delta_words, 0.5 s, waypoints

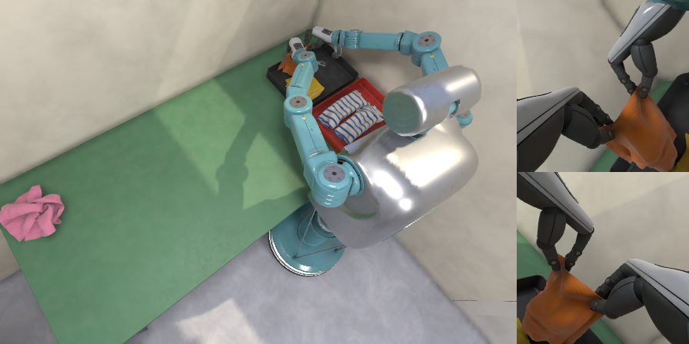R 350 972 1066, -37 91 20, -71 -41 58, 1, tips 17 34 125, 23 49 125, 5 50 125. L 275 972 1007, -6 90 43, 28 43 -86, 0, tips 15 -33 125, 23 -48 125, 4 -49 126. Base. Camera 1939, 12 91 39, 99 -13 0

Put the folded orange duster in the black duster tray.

R right 49 down 93 near 61 tipnear 3 tipright 3 close 1t501520493i498490496m500495497 L right 48 down 94 near 62 tipnear 3 tipright 3 close 1t502483495i496511494m500506496 B500500500
